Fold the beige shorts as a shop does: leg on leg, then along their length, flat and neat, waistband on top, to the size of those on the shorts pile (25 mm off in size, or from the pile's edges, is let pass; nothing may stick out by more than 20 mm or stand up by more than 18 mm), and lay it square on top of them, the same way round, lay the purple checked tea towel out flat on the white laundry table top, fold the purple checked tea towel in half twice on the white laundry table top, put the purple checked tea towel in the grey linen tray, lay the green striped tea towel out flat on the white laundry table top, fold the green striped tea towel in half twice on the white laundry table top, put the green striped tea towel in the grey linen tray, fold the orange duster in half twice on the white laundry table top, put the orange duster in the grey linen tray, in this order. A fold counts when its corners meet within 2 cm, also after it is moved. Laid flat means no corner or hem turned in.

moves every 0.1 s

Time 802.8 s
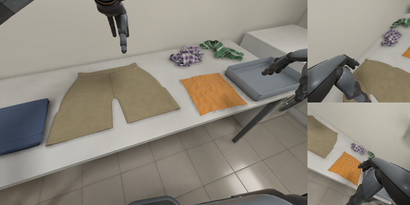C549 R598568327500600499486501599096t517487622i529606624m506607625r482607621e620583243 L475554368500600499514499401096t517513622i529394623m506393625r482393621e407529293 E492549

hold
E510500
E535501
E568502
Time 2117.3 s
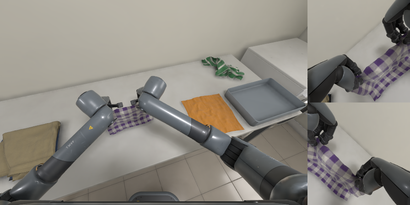C552 R487639356503600494458506591000t517543621i525558625m506560624r487554621e567608283 L447638343502600494526494404000t517458622i524442625m506442624r487448621e405612248 E500552

R502505493e505500498 L502505493499500500500
R502506494 L502506495
R502507495 L502508495501500500500
R501509496501500501500 L501509496
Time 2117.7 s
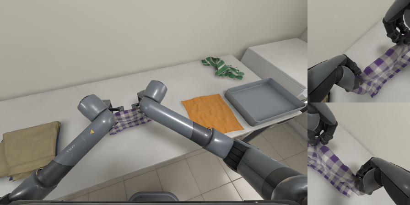C552 R488642354503600494458506591000t517543621i525558625m506560624r487554621e569609282 L447641341502600493526493404000t517458622i524442625m506442624r487448621e405613245 E500552

R501509497 L501508496501500501500
R501508497501500500500 L501508497501500501500
R501508498501500500500 L501508498501500500500
R501506499 L501506499501500500500
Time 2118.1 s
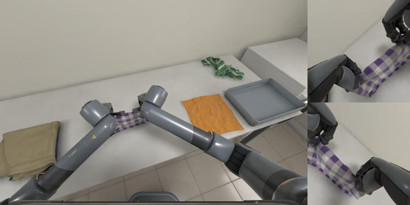C552 R488646353502600496458505591000t517543621i525558625m506560624r487554621e570610279 L448645339501600495526495404000t517458622i524442624m506442624r487448621e405613243 E500552

R501504500 L500504500501500500500
R500502500 L500502500
hold
hold
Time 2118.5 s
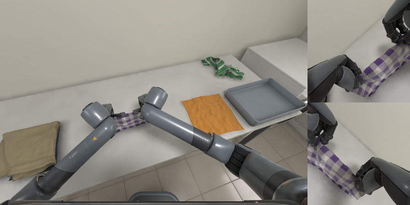C552 R489647353502600496458504591000t517543621i525558625m506560624r487554621e570611279 L448646339501600496526496404000t517458622i524442624m506442624r487448621e405613242 E500552

hold
R499500504 L498500504499500500500
R497500509499500500500 L497500509498500500500
R495500515498500499500 L495500515497500499500
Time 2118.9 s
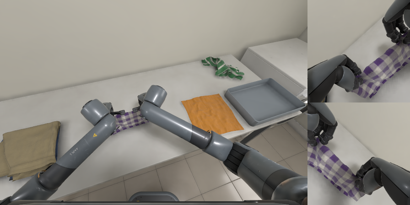C552 R488647355502600495458505591000t517543621i525558625m506560624r487554621e569610280 L447646342501600494526494404000t517458622i524442624m506442624r487448621e405613244 E500552

R494500519497500498500 L494501519497500499500e499497518
R493500519496499499500 L493501519496500499500
R494501518496499499500 L493501518496500499500
R494501517497500499500 L494501517497500499500m500508497
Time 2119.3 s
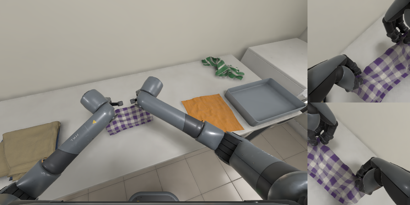C552 R485648363505599489458512590000t517543621i525558625m506560624r487554621e563606287 L445647350503599488526488404000t517458622i524442624m506442624r487448621e406612252 E500552

R494501517498500499500 L495502517497500499500
R495504517499500499500e491486515 L494504517498500499500
R495507517499500499500e494484516 L494507516
R495509516e490487513 L495510516499500500500
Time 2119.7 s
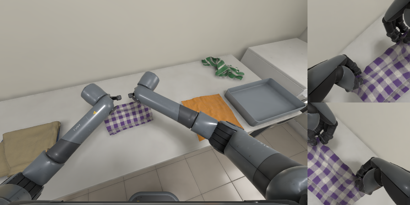C552 R483650371506599487458515589000t517543621i525558625m506560624r487554621e558600294 L442649357504599485526485405000t517458622i524442624m506443624r487448621e407611259 E500552

R495511515499500500500 L495511515
R496513514 L495512514499500500500
R496513514 L495514513499500499500
R496514513500500499500 L496514513
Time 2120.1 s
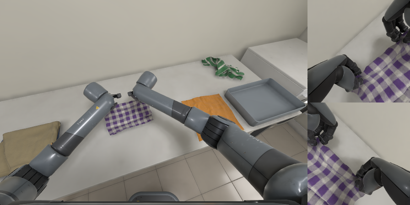C552 R481655376506599486458516589000t517543621i525558625m506560624r487554621e551596297 L440655363504599483526483405000t517458622i524442624m506443624r487448621e409610264 E500552

R496514512 L496514512500500500500
R496514511500500500500 L496514511
R497515509 L497515509
R498515508 L498515507
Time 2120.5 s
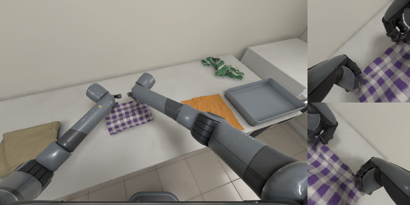C552 R479663381507599485458517589000t517543621i525558625m506560624r487554621e543593298 L439662368504598483525483405000t517458622i524442624m506443624r487448621e411610267 E500552

R498513507 L498513506
R498510504 L498510504
R499507502 L499507503
R500503501e498497502 L500503501
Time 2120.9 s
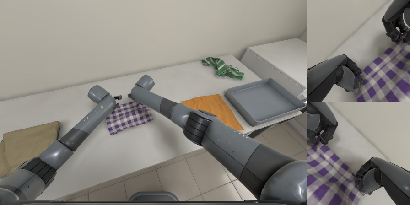C552 R479667383507599485458517589000t517543621i525558625m506560624r487554621e536591298 L438666370504598483526483405000t517458622i524442624m506443624r487448621e413610268 E500552

Re501498502
hold
R500500500
hold
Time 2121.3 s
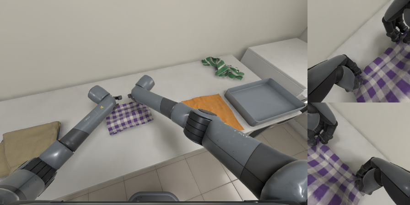C552 R479667383507599485458516589000t517543621i525558625m506560624r487554621e536590299 L438666370504599483526483405000t517458622i524442624m506443624r487448621e413610268 E500552

hold
Lt503477489
Rt502514494i499488495m500495498r500502500 L500500500t502484494i499511496m500505498r500498500
Rt501500500i500497499m500499500r499506500 Lt500499499i500502499m500499500r499493500
Rt500490502i500503500m500502501r499507500 Lt500509501i500496500m500496500r499492500
Rt500488502i500504500m500503500r499507500 Lt499511501i500495500m500495500r499492500
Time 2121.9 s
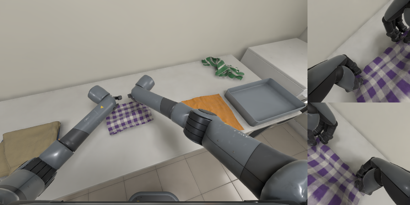C552 R479667383507599485458516589002t517540622i525559624m506560624r486559621e536590299 L438666370504599483526483405002t517460622i525442624m506441624r486442621e413610269 E500552

Rt500488502i500505500m500503500 Lt500511501i500495500m500496500
Rt500494501i500503500m500501500 Lt500505501i500498500
Rt500499500i500501500
Rt500498500i500502500m500503500r500503500 Lt500503500i500497500m500497500r500496500
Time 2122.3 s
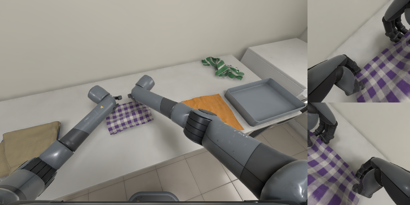C552 R479667384507599485458516589016t517530624i525563624m506562624r486563621e536590299 L438666370504599483526483405016t517470624i525437624m506437624r486438621e413610268 E500552

Rt500495500i500505500m500506500r499506500 Lt500505500i500495500m500495500r499494500
Rt500495500
hold
Rm500501500
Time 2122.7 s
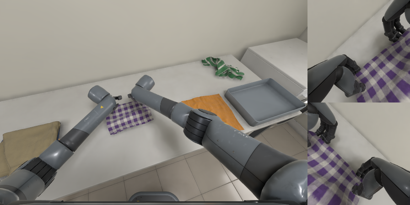C552 R479667384507599485458516589026t517526624i525568625m506568624r485569621e536590299 L438666370504599483526483405026t517474624i525432624m506432625r486432621e413610268 E500552

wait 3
R500499500t500498500i500502500m500501500r500501500 L500499500t500502500i500498500m500498500r500498500
R500494500 L500494500
R500488500t500498500i500502500m500502500r500502500 L500488500t500502500i500497500m500498500r500498500
R500483499m500502500 L500482500
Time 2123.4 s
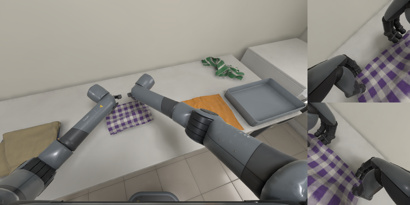C552 R478664383507599485458516589029t517524624i526570625m506569624r485570621e538590299 L438664370504599483526483405029t517476624i526430624m506430625r485430621e412610268 E500552

R501480500t500499500i500501500 L500480500t500501500m500499500r500499500
R500487500 L501487500
R500496500
hold
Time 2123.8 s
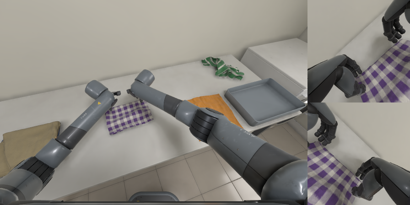C552 R478659384507599485458516589031t517523623i526571625m506571624r485571621e541590300 L438658370504599484526483405031t517477624i526429624m506429625r485429621e411609269 E500552

hold
R501495495501500501500 L501495496501500500500
R503490490502501501500 L503489491502500501500
R506486485503501501500 L505485484504500501500
